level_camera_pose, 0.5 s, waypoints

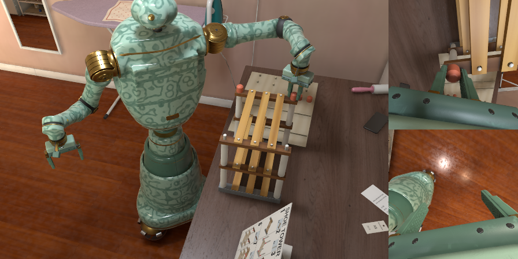R -576 1185 1048, 0 100 0, -92 0 -38, 110. L 376 973 1191, 0 100 0, -80 0 60, 27. Base. Camera 1305, -2 70 72, 100 3 0
R356796512500600500408500462110 L594743548500600500420500560027 B500500500

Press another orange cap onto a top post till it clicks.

L594746548500600500420500560000
